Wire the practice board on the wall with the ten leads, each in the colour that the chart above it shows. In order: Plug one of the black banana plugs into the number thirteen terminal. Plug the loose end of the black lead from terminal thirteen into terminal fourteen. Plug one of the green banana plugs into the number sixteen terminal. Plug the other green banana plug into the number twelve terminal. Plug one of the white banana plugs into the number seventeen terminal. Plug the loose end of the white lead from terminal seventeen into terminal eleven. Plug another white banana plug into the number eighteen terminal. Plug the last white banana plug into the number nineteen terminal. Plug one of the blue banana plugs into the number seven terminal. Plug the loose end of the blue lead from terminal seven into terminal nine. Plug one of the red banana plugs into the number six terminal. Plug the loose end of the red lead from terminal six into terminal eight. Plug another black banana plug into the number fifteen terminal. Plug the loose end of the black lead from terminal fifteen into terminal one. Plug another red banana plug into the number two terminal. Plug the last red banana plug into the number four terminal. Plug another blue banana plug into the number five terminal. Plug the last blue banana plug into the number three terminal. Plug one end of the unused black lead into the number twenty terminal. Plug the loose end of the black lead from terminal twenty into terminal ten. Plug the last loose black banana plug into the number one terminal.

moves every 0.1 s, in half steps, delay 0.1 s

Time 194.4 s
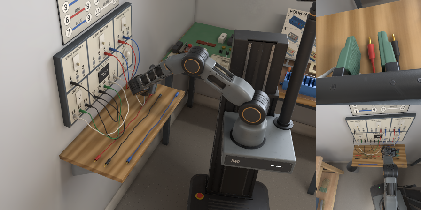C538 R494791659535553577591500459030e538713595

R500538500500488500500
R499530498
R499522498
R500514500
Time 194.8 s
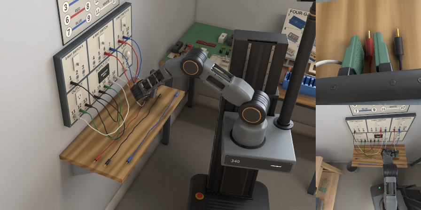C538 R494799659529553580594500465019e537715595

R500506500
hold
R500502500500500500481
hold
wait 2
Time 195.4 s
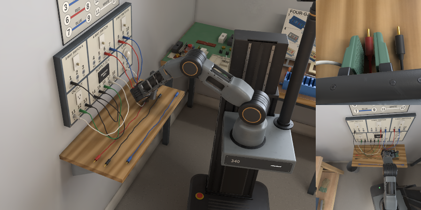C538 R494800659529553580594500465019e537716595

hold
hold
hold
hold
R500476500
